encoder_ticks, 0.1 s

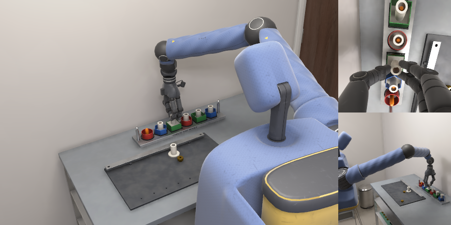R joints 112 11 -124 71 -70 31 -41, 927 -57 892, -4 -1 -100, -99 -16 4, 16, tips 0 -20 177, 15 20 179, -15 18 178. Torso joints 562. Base. Camera -563 487 1822, 82 -29 -50, -36 -93 -6
3324,2171,633,2855,1250,2404,1586,16,0,-20,177,15,20,179,-15,18,178,562,0,0,2048

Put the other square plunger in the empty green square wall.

3315,2172,633,2855,1255,2397,1588,0,0,-12,175,15,12,177,-15,13,176,562,0,0,2048
